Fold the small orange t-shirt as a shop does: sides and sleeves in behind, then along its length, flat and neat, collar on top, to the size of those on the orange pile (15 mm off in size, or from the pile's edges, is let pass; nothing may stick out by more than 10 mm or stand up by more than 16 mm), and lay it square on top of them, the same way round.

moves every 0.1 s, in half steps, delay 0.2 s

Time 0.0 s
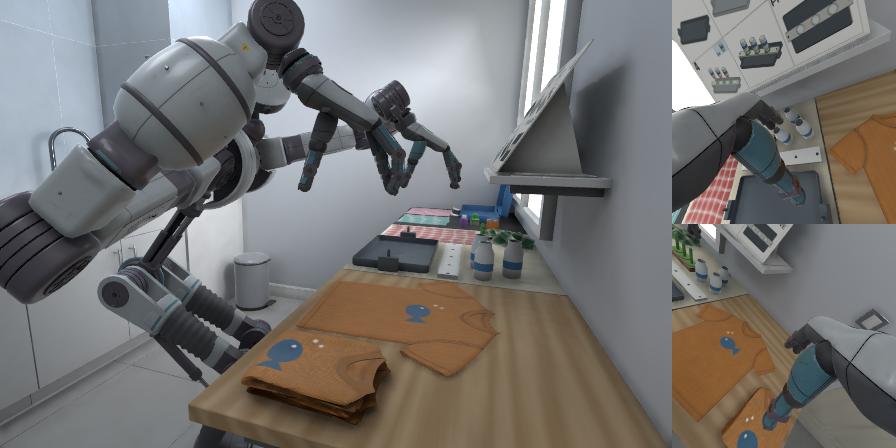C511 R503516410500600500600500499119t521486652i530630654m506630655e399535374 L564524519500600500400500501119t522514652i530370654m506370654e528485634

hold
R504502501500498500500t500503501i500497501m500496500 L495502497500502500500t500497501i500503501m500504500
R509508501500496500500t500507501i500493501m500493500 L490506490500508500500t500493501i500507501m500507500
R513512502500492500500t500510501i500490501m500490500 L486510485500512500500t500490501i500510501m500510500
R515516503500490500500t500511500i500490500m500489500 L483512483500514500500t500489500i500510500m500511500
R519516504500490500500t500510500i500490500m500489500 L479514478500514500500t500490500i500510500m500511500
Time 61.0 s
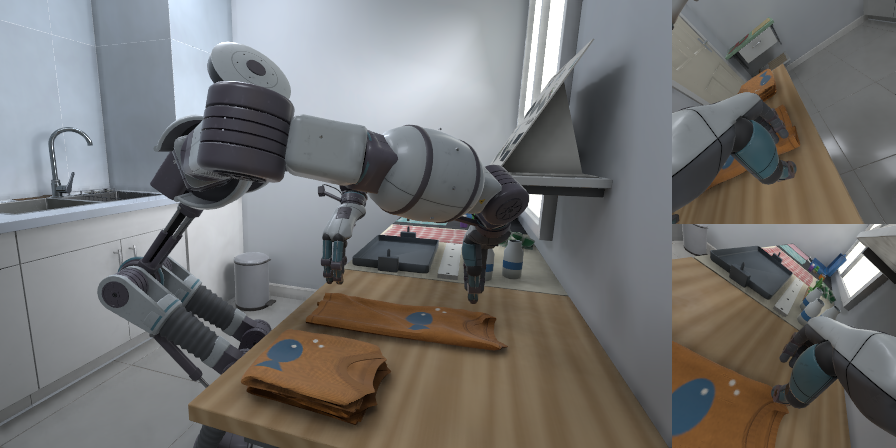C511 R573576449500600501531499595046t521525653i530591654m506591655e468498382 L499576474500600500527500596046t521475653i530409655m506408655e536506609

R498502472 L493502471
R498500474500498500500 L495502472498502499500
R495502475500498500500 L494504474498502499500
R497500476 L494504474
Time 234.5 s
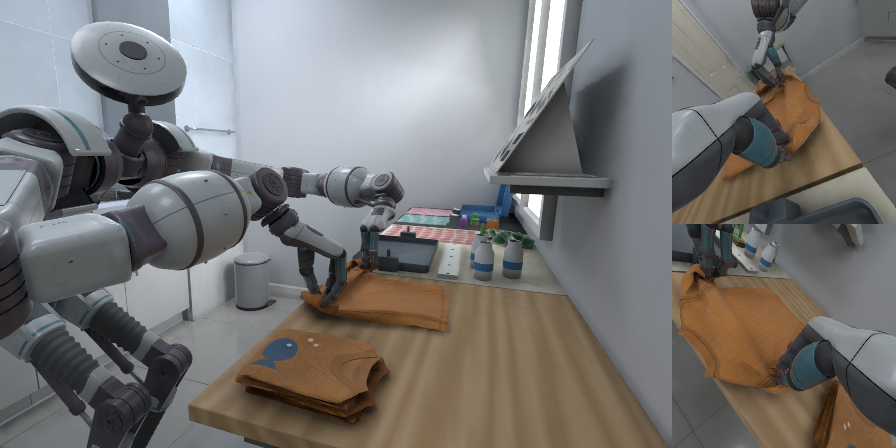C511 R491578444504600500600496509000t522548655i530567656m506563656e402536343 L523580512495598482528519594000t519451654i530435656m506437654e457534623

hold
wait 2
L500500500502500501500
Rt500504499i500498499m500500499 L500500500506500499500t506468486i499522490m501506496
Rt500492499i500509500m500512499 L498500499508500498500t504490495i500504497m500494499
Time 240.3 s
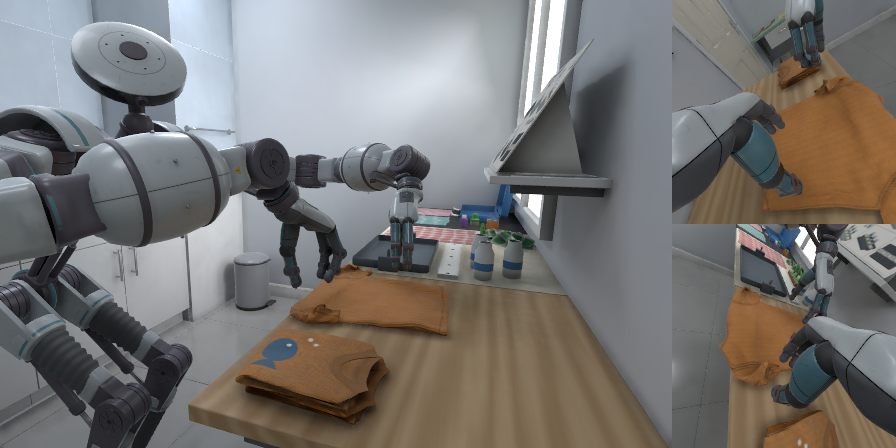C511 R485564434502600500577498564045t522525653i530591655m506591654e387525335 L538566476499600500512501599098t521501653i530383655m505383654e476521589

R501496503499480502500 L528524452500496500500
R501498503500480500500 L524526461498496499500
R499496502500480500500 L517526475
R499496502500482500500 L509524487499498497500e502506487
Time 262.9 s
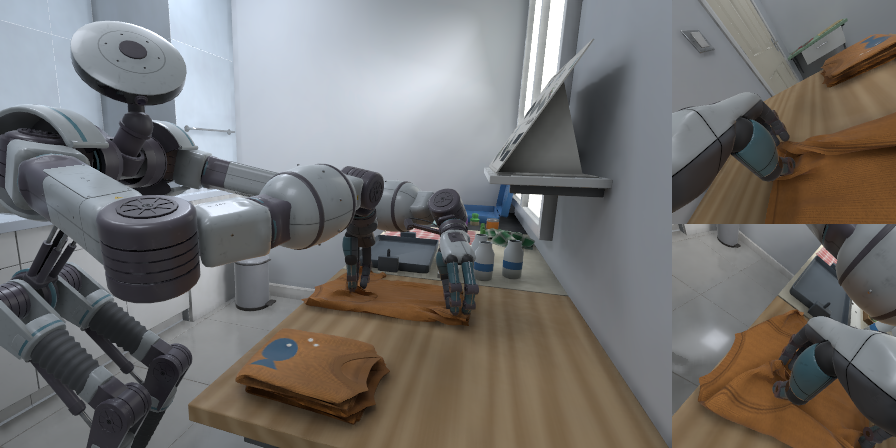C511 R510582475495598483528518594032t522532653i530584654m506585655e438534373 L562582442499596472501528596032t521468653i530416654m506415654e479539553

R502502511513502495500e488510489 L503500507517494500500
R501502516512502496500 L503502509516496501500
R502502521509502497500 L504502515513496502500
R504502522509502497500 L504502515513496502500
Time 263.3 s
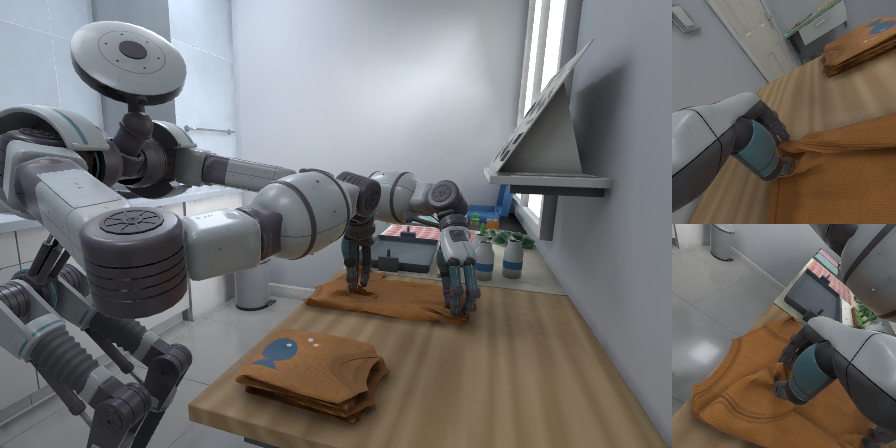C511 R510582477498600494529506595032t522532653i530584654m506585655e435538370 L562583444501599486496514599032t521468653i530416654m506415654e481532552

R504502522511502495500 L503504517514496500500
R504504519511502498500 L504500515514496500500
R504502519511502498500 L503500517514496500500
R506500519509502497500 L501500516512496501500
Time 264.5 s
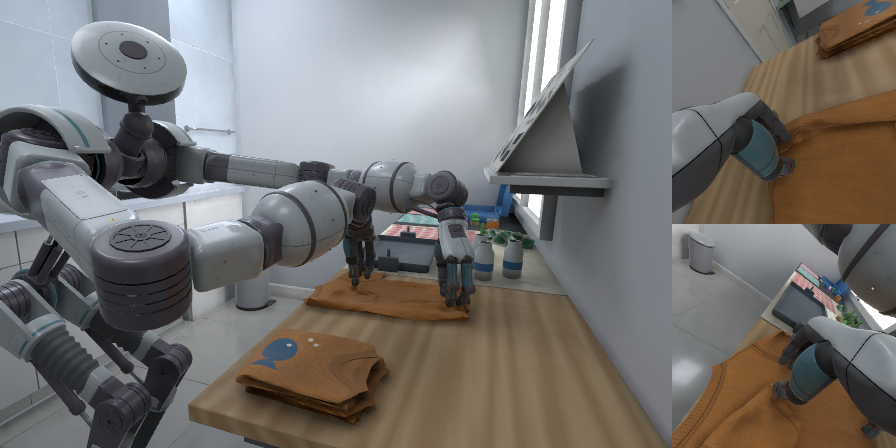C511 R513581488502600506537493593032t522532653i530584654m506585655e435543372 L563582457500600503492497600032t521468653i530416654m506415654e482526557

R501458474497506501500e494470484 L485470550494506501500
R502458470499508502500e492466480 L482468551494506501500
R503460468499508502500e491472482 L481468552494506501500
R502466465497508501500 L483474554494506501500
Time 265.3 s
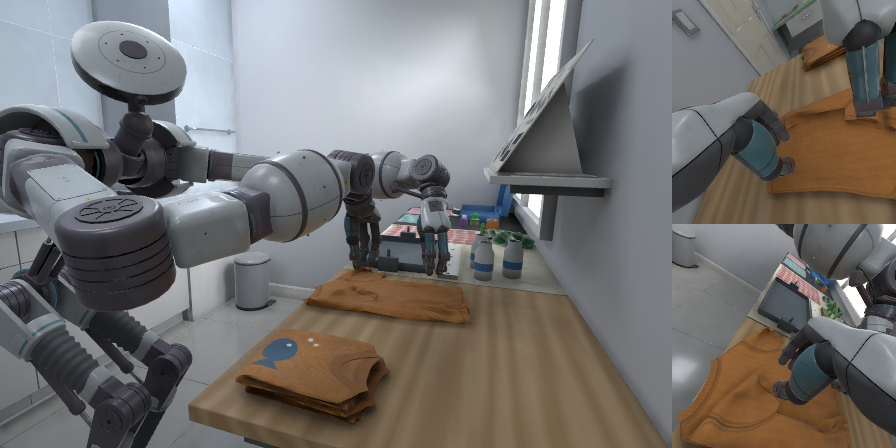C511 R514567475502600503547497588032t522532653i530584654m506585655e432534365 L556571479501600496500504600032t521468653i530416654m506415654e478524581

R510478412497510501500 L481480562497508501500
R513476404499510502500e463478462 L480480564499508502500
R513482397498508503500e460482463 L479482566498510503500
R512484399496508502500e462484467 L480484561498510503500
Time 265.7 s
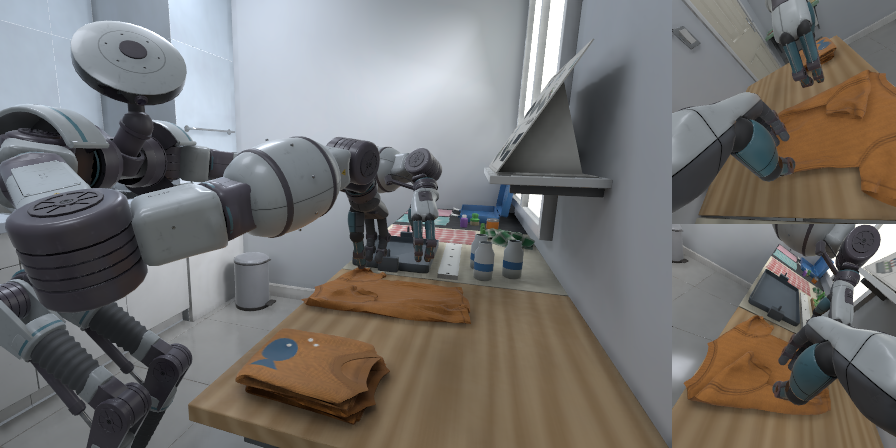C511 R516561458501600502553498585032t522532653i530584654m506585655e425531358 L552566491501600494506506600032t521468653i530416654m506415654e475523592

R507490434e476490479 L489492541
hold
hold
L501500498500500500500
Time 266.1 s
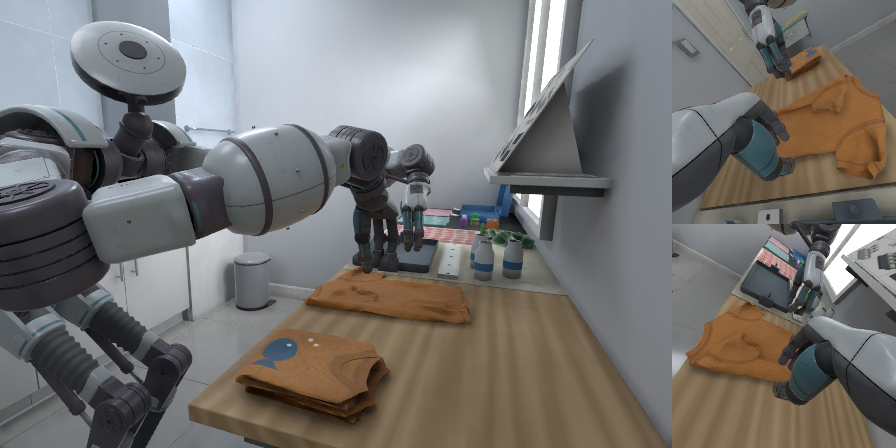C511 R518558441500600500557500582032t522532653i530584654m506585655e418528352 L549563502499600493511507599032t521468653i530416654m506415654e471523602

R500500500 L500500500
R506500499 Lt500503500i500497500m500498500
R533506498 L496500502t500506500i500494500m500494500
R562512499499500502500 L493502503t500507500i500494500m500494500
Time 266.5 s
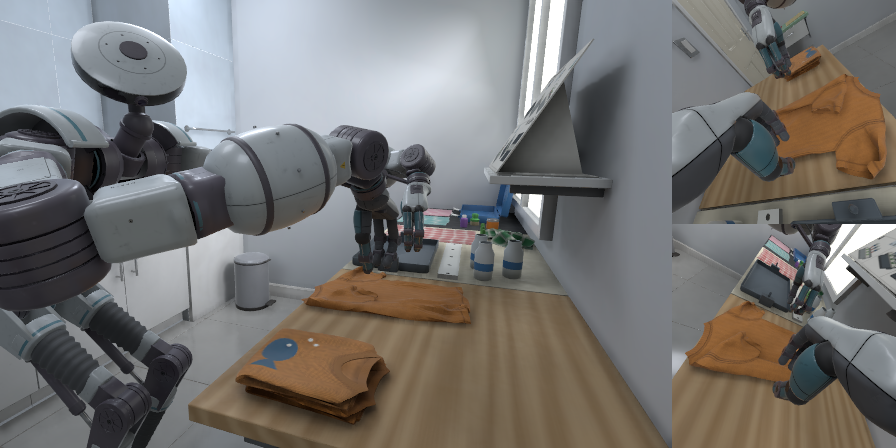C511 R518558441500600500557500582032t522532653i530584654m506585655e418527352 L549563502499600493511507599032t521468653i530416654m506415654e471523602

R573516499496500502500 L491502506500502500500i500496500
R573516499496500502500e550496544 L488502506
R569518499496500502500e545496543 L484500509502502501500
R563518497494500501500e544496542 L482500509503502499500
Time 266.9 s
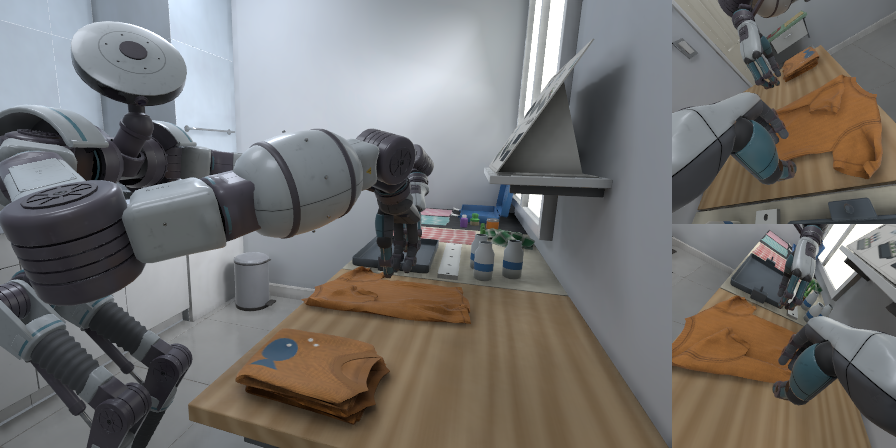C511 R530561441498600499557502582032t522532653i530584654m506585655e425528358 L547564502499600493512507599045t521475653i530409655m506409654e471524603

R558522496494500501500e539496539 L482502509503504499500
R556522497 L482502509
R552524499497502501500 L480502508500504500500
R546526497494502501500 L479502510
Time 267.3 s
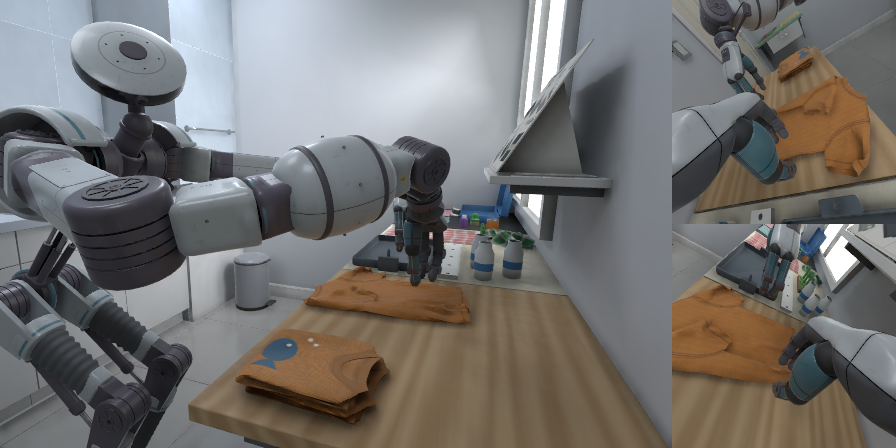C511 R544565440496600496556505582032t522532653i530584654m506585655e435528367 L543564504499600495515505599046t521475653i530409655m506409654e469524606

R540526498494500501500 L479502510502504501500e493494514
R537528499 L479502510502504501500
R534534497497500501500 L479504510500504500500
R532538495 L479508510502504501500
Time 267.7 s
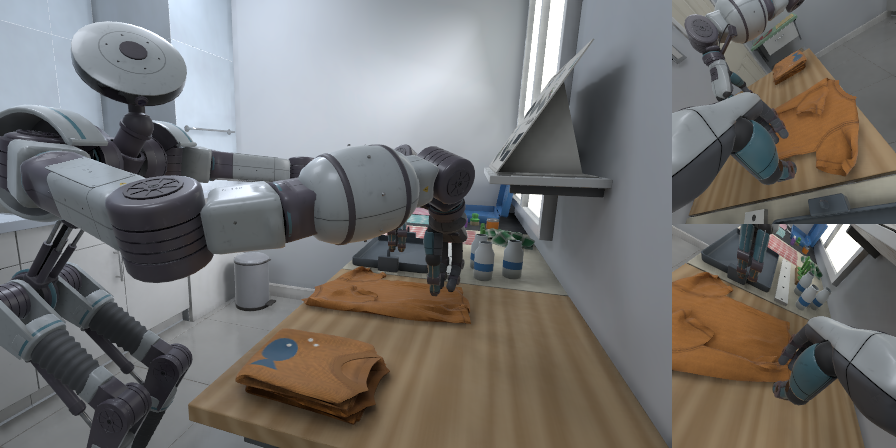C511 R553570440495600494556508582032t522532653i530584654m506585655e441528375 L539564506499600495517505598046t521475653i530409655m506409654e467524609

R530540499 L480506511502504501500
R527540497498500499500 L482506509503504499500
R519536496 L482506509503504499500
R512530496497500501500 L480506508500504500500
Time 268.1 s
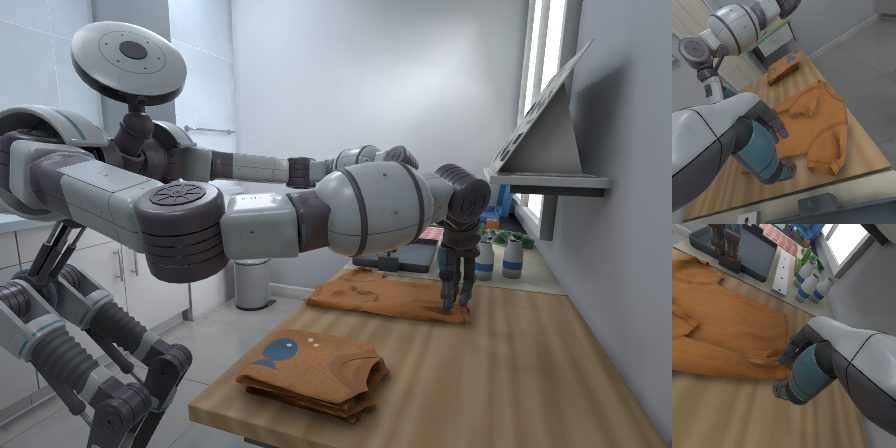C511 R560578439494600493556509582032t522532653i530584654m506585655e446531382 L535565509499600496520504598046t521475653i530409655m506409654e465524613

R506524499 L482508509500504500500
R501518498498500499500 L484508509502506501500
R498514499e496500495 L485508507
R499510497 L487510505502504501500
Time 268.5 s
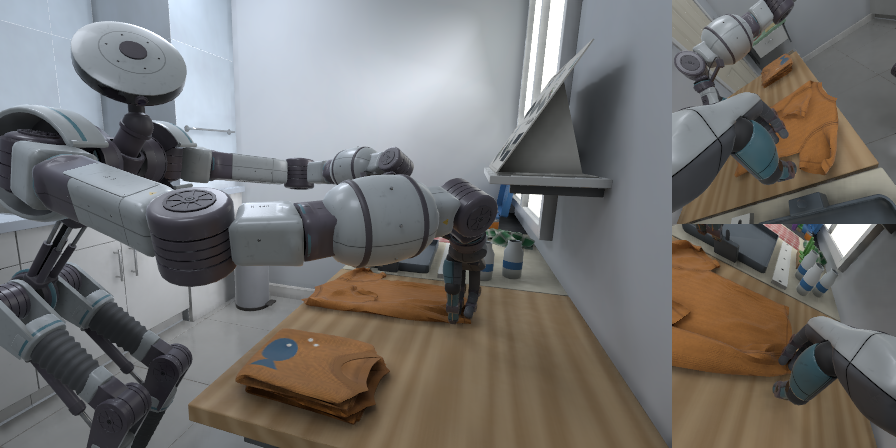C511 R562584439493599491556511582032t522532653i530584654m506585655e448533386 L531567510500600497523503597046t521475653i530409655m506409654e463525615

R501504496 L487510505
R497504493 L489512505500504500500
R496502488 L492514504
R497504483 L492516504
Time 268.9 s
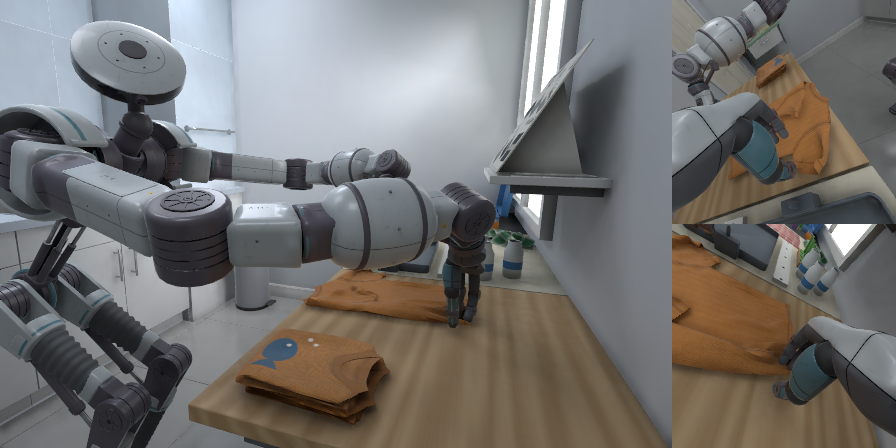C511 R562586438494599492556510582032t522532653i530584654m506585655e447533385 L528569512499600498525502597046t521475653i530409655m506409654e462526617

R497502483 L492516504501502498500
R496502485 L493516503e495500507
R495502489 L494518501502502501500e498500503
R497500493 L496518502e499502502
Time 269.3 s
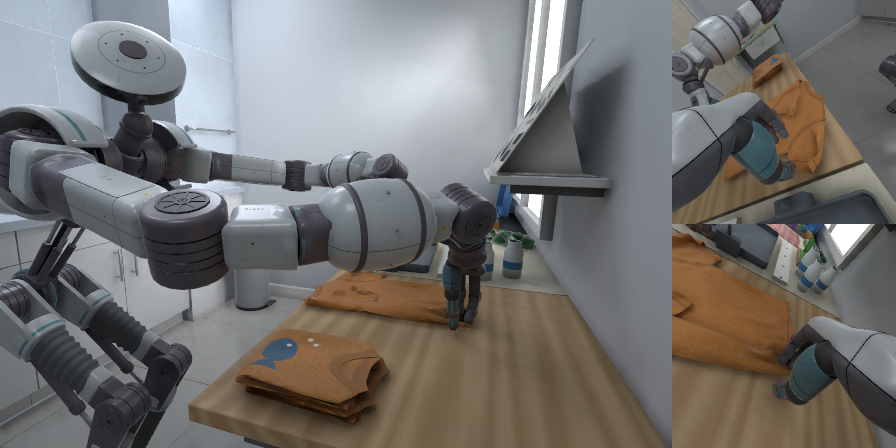C511 R561586435494599492556510582032t522532653i530584654m506584655e446533383 L526572513500600498527502596046t521475653i530409655m506409654e461527618

R498494496500500500500 L496516502500502500500
R499486497501500498500m500499499 L496512502
R498476499i499500501 L497510501
R498470503503500499500 L499508502
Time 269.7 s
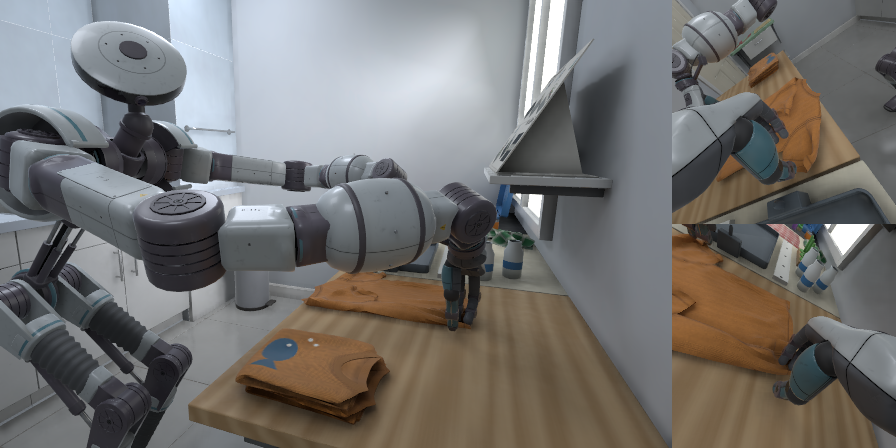C511 R560585434494600492556510582032t522532653i530584654m506584655e445533382 L525576513500600499528501596046t521475653i530409655m506409654e461527619

R499478504i500499500m500501500
Ri501500499 L500502500
R500502500
Ri500501500m500500501
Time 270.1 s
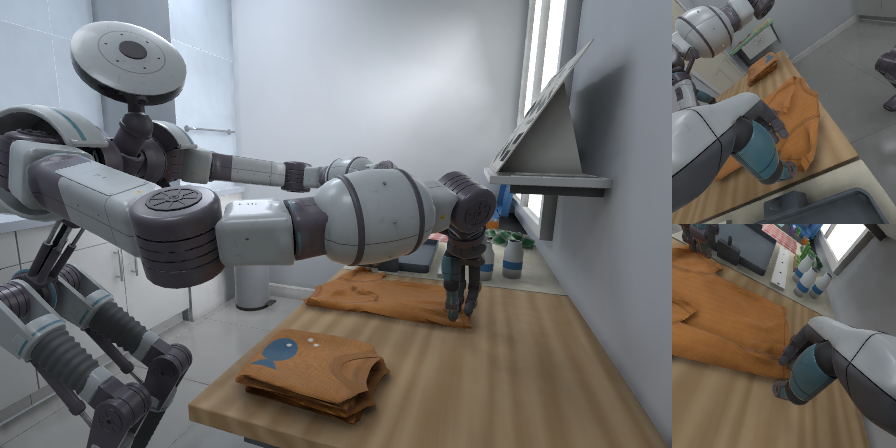C511 R560580434495600493557508582032t522532653i529584655m506584654e445532381 L525577513500600499528501596046t521475653i530409655m506409654e460528619

hold
hold
R502496508t500496500i500504500m500504500
R501492516501500498500t500492500i500507500m500508500 L500502500
R504490522i500507500 L500504500
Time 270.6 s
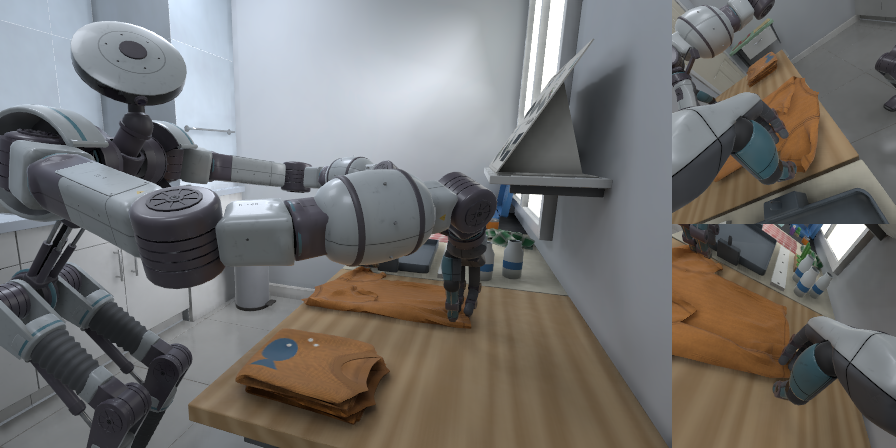C511 R560580434495600493556509582032t522532653i530585655m506584655e445532381 L525577513500600499528501596046t521475653i530409655m506409654e460528619

R505490525504500498500 L500506500
R506488533504500498500e506496509 L502506501
R507488536504500498500e508492510 L502506501
R509488543504500498500 L500506500
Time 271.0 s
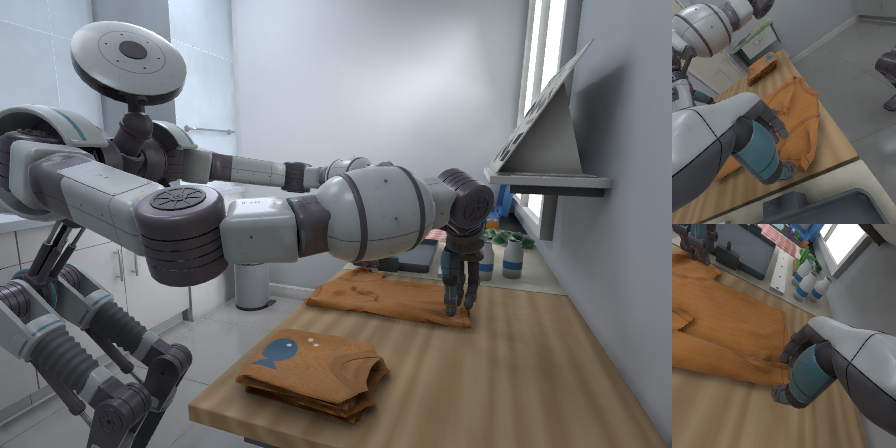C511 R561578439496600494556507582047t521525653i530592655m506592655e446532382 L525578513500600499528501596046t521475653i530409655m506409654e460529619

R509492547505500496500 L498506499
R511496554 L500508500
R512498560504500498500 L500508500
R518500573504500498500 L499508502
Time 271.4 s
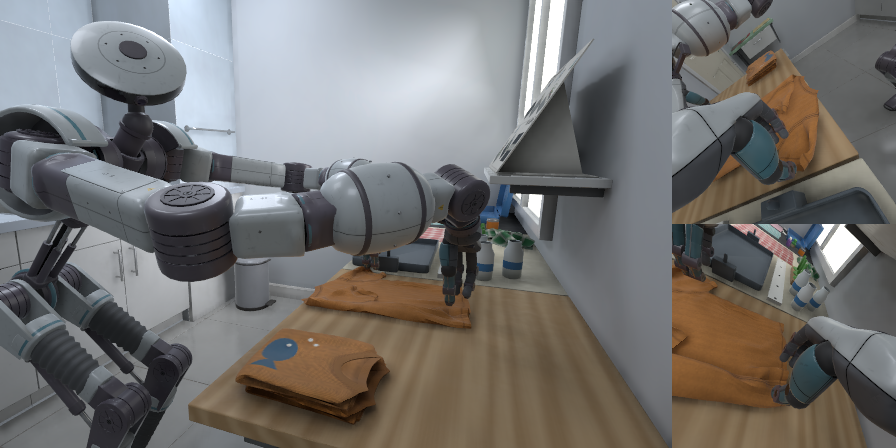C511 R563576448498600497557503582048t521524653i530592655m506592655e448531386 L525579513500600499528501596046t521475653i530409655m506409654e460529619

R522504581e525496549 L499508502
R523506586501500498500 L500508500
R522506581 L500508500
R518508569502500497500 L500508500
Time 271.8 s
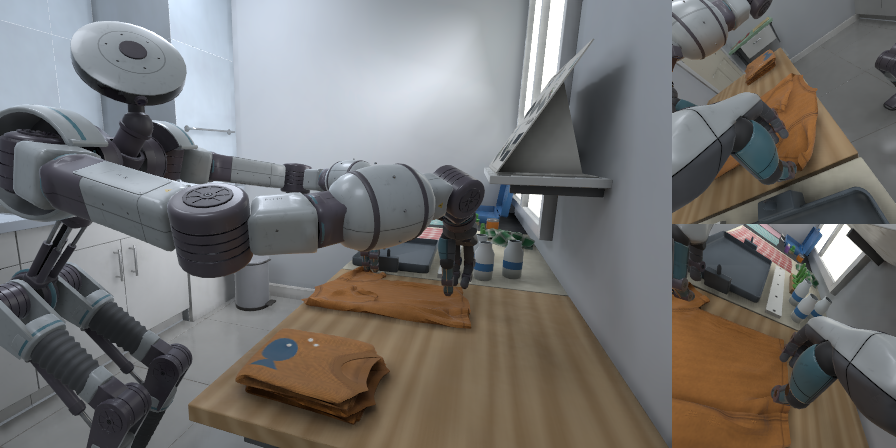C511 R566576462499600500557501582048t521524653i530592655m506592655e453532394 L525581513500600499528501596046t521475653i530409655m506409654e460530619

R516508555 L500508500
R511510534 L500508500
R505512521501500498500 L500508500
R503516509 L500506500
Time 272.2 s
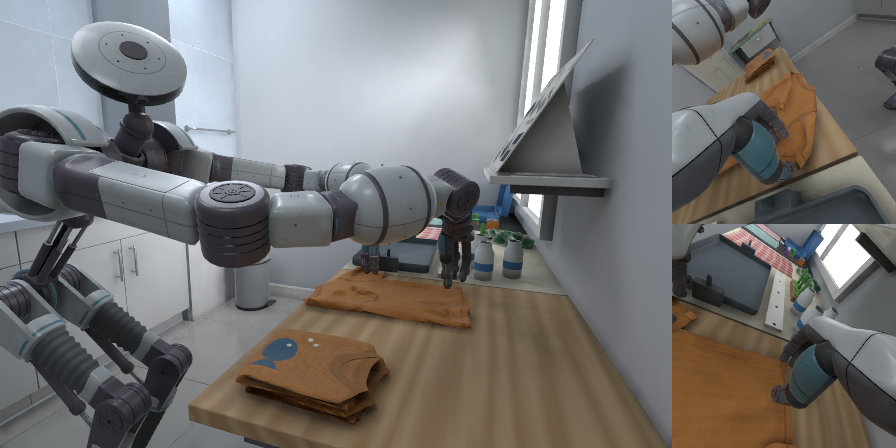C511 R570578477500600501557499582048t521524653i530592655m506592655e457532406 L525583513500600499528501596046t521475653i530409655m506409654e460531619

R502520508 L501506498
R501520506
R501520503 L500504500
R502516501e499504502 L500504500
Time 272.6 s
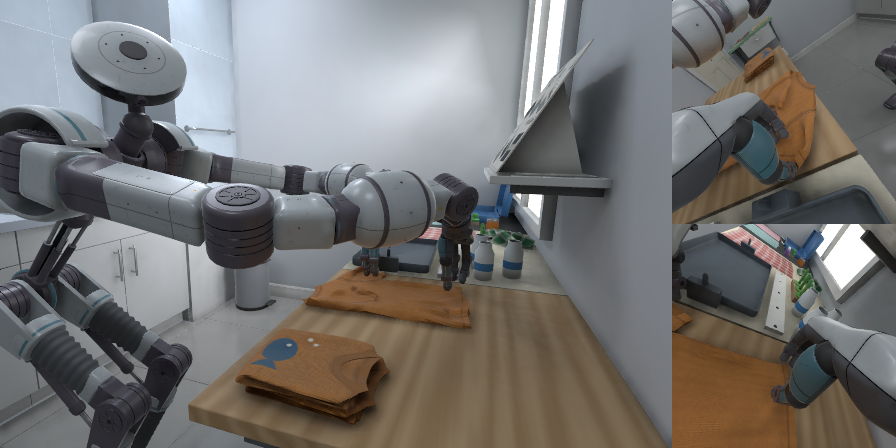C511 R571581481501600501557499582048t521524653i530592655m506592655e458534408 L525584513500600499528501596046t521475653i530409655m506409654e460532619

R500514500e498500499
hold
hold
hold
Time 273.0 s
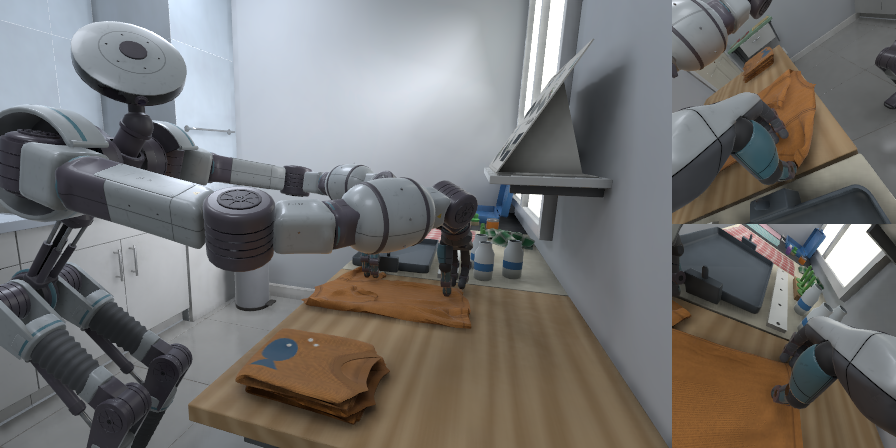C511 R572585481501600501557499582048t521524653i530592655m506592655e458535409 L525585513500600499528501596046t521475653i530409655m506409654e460532619

R500504500 L500504500
R500508500 L500508500
R500512500 L500512500
R500510500 L500510500
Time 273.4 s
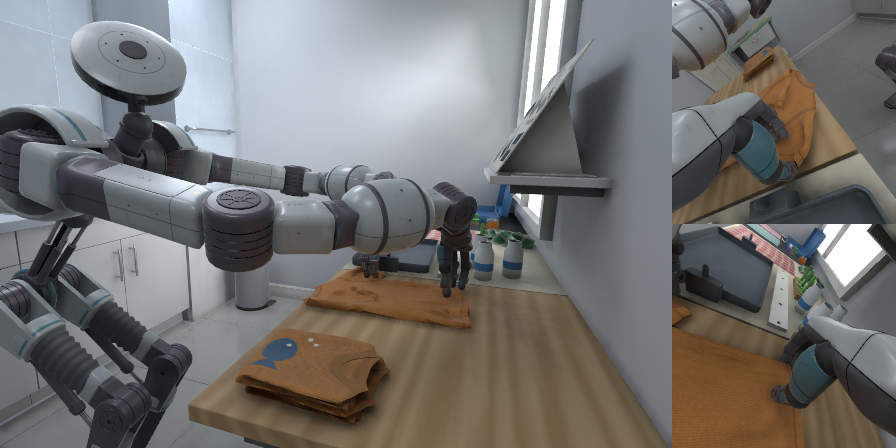C511 R571586481501600501557499582048t521524653i530592655m506592655e458535409 L525585513500600499528501596046t521475653i530409655m506409654e460532619

L500506500
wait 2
Li500499500
Rt500502501i500498500m500498500 Lt500498500i500501500m500501500
R499504497t500505500i500495500m500494500 L499504497t500495500i500504500m500504500
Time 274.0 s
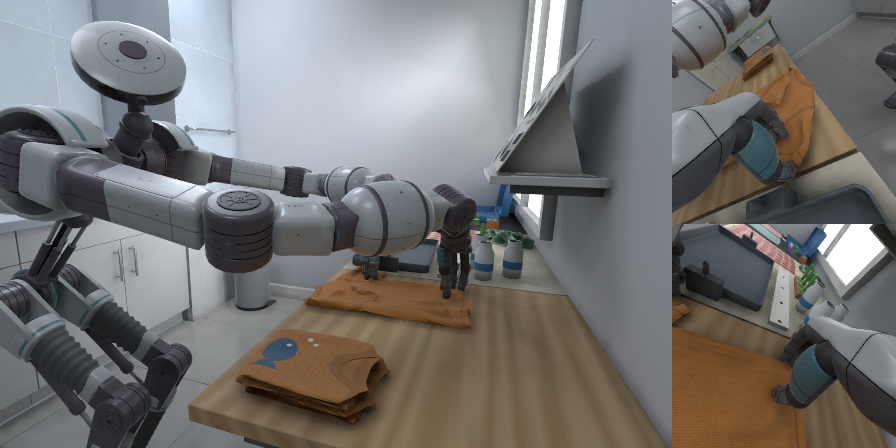C511 R571587481501600501557499582048t521524653i530592655m506592655e458536409 L525587513500600498528501596046t521475653i530409654m506409654e460533619

R498504496t500506500i500495500 L499504494
R497504493t500506500i500495500m500494500 L497504493i500505500m500504500
R497504493i500495500m500494500 L499504494t500496500i500505500m500504500
R496504495t500504500i500495500m500494500 L499504494i500504500m500504500
R496504495t500504500i500495500m500494500 L499504494t500496500i500505500m500504500
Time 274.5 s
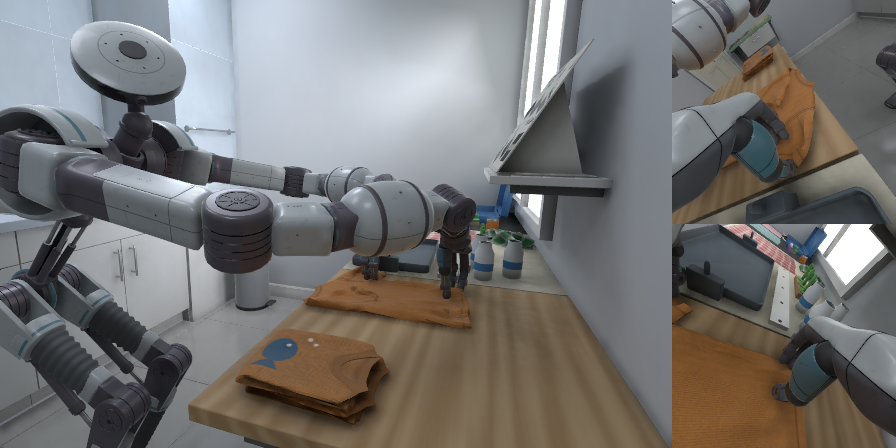C511 R571586480501600501557499582037t521529653i530587655m506586655e457536408 L525587512500600499528501596038t521472653i530413654m506413654e460533618

R496504495t500504500i500495500m500494500 L497504493t500496500i500505500m500504500e504494498
R496504495t500504500i500495500m500494500 L497504493t500496500i500505500m500504500
R496504495t500504500i500495500m500494500 L499504494t500496500i500505500m500504500
R497504493t500504500i500495500m500494500 L500504493t500495500i500505500m500504500
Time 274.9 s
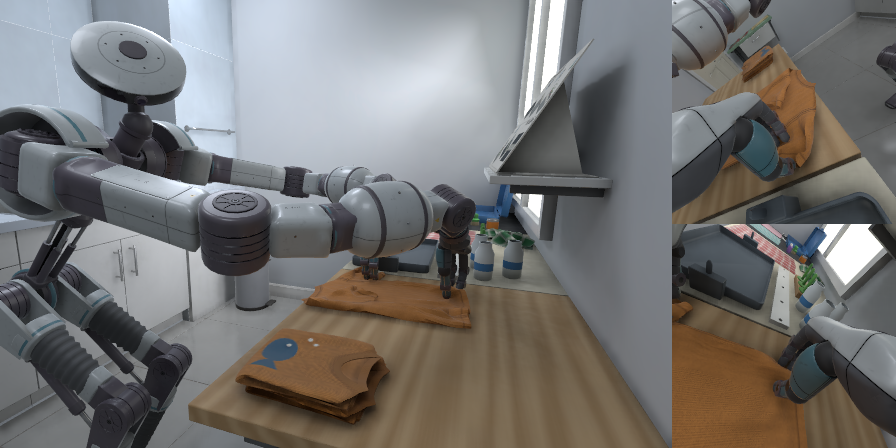C511 R570586479501600501557499582025t521534653i530581655m506579655e457536406 L524587511500600499528501596030t521469653i530419655m506418654e460533618

R497504493t500504500i500494500m500494500 L500504493t500495500i500505500m500504500
R497504493t500504500i500494500m500494500 L499504494t500495500i500505500m500504501
R496504495t500504500i500494500m500494500 L499504494t500495500i500505500m500504501
R496504495t500504500i500494499m500494499 L499504494t500495500i500505500m500504500
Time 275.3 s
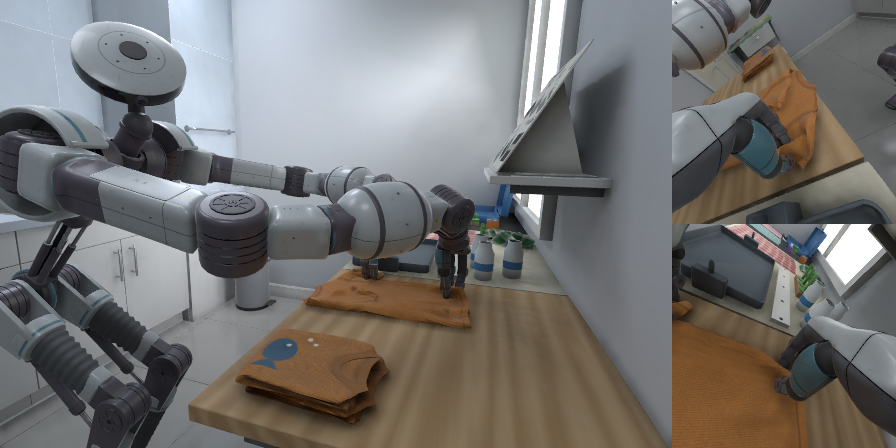C511 R569586478501600501557499582013t522539653i530575655m506571655e456537405 L524587510500600499528501596020t521465653i530425655m506423654e461532617

R496504495t500504500i500494499m500494499 L499506494t500494500i500505500m500505500
R498504496t500504500i500494500m500494500 L499506494t500494500i500505500m500505500
R499504497t500504500m500496500 Lt500494500i500505500m500505500
Rt500505500i500494500 L501506498t500493500i500506500m500505500
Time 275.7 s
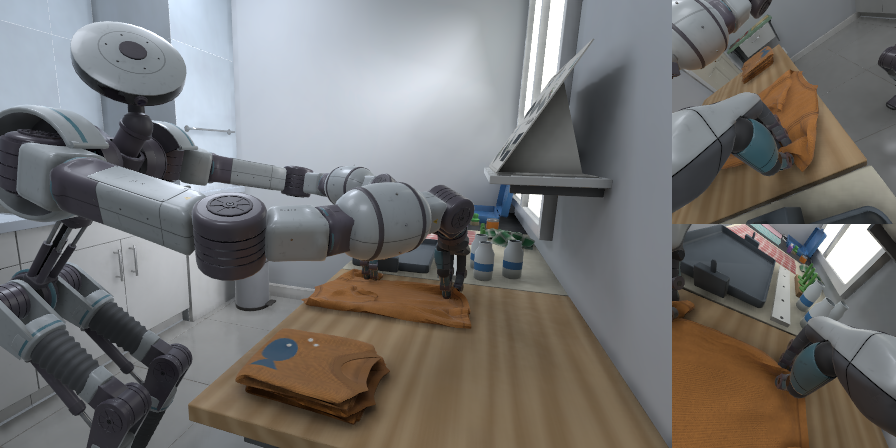C511 R569587477501600501557499582001t522544653i530568654m506564654e455537403 L523587508500600499528501596010t521460654i530431655m506428654e461533617

Rt500503499i500497499 Lt500493499i500506499m500505500
Rt501516495i499488496m501494497 Lt500492499m500505500
Rt503529489i499480492m501490495 Lt500491499m500505500
Rt504538484i498476489m501488493 Lt501484495i500510496m500503498
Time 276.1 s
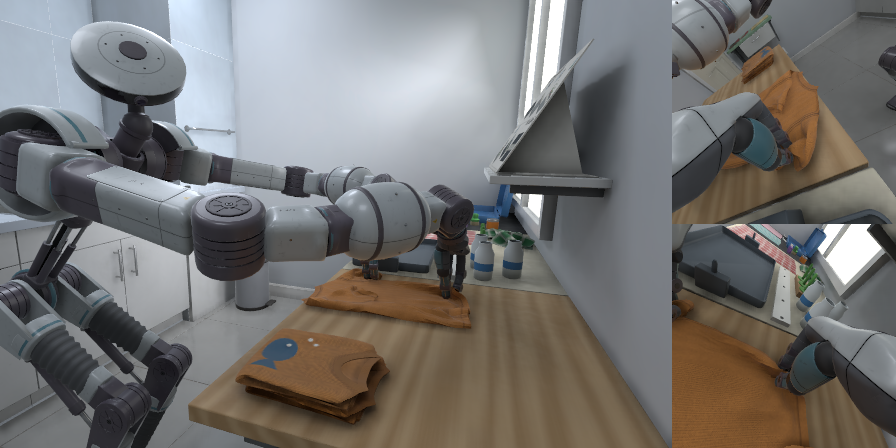C511 R568586477501600501557498582000t521544654i530565656m505562655e455537403 L523587508500600499528501596000t521456654i530436655m506435655e461533617

Lt503471489i499520492m501508495
Ri493481490 Lt505461482i498527488m501511493
Ri495478489 Lm501510495
hold
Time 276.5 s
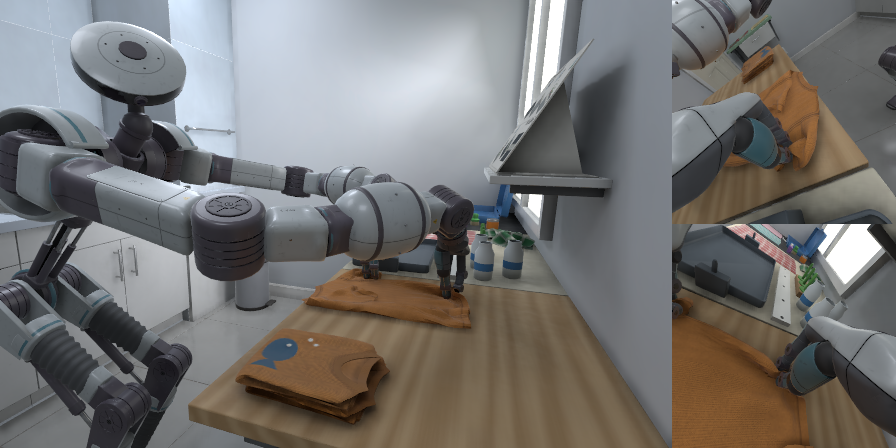C511 R568586477501600501557499582000t520546653i533561655m504560654e455537403 L523587508500600499528501596000t521453654i531436655m506438654e461533617

Lt505462483
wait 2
R501502498 L501500498
R501500498503500499500 L501496496502500501500
R501498498504500498500 L500490493503500499500
R501498498505500496500 L498484492503500499500
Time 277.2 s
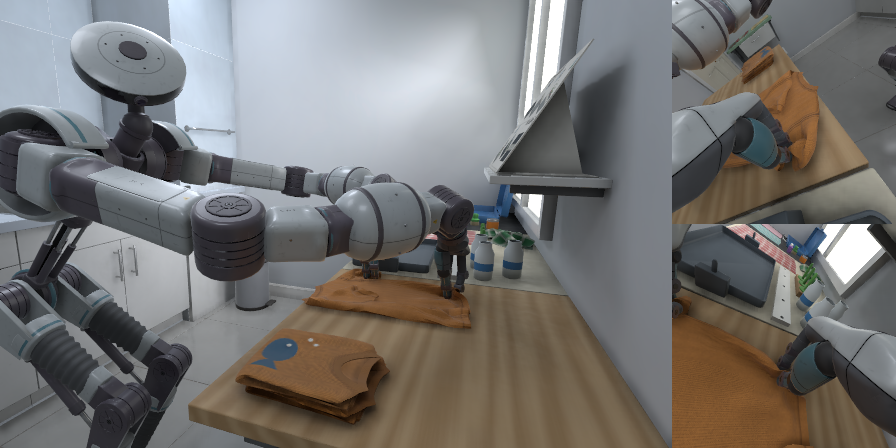C511 R568587477501600501557499582000t519547653i531563655m503561654e455537403 L523587508500600499528501596000t521453654i531437655m506439654e461533617

R501496498505498496500 L497480491504500498500
R501496498505498496500 L496480488506500499500
R501494498505498496500 L496480485506500499500
R499494497506498495500 L495476482506500499500
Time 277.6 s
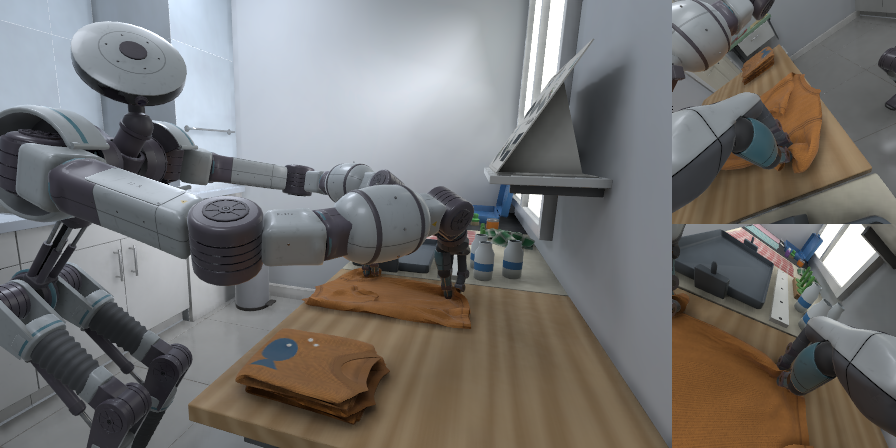C511 R569586476503600504556495583000t519547653i531563655m503561654e454539401 L523584506501600501528499596000t521453654i531437655m506439654e462531615

R499494497509498494500 L493474478506500499500e512478486
R499496494511498495500 L493474475507500497500
R500498493512498494500 L492472473507500497500
R500498493513496492500 L489474470508500498500
